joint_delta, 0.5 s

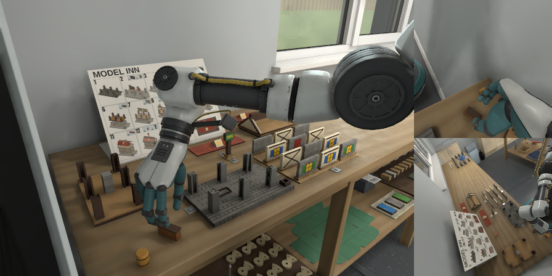R joints 39 7 53 42 -87 -84, 546 -192 59, 0 0 -100, 18 98 0, 35, tips 15 21 125, 24 70 126, 6 72 125, -10 40 66, -21 39 60. Torso joints 463. Base. Camera 349 199 400, 26 -88 -40, -96 -28 -2

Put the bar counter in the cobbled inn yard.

R505503483503515504496t500503500i500499499m500497499r500501500l500500499
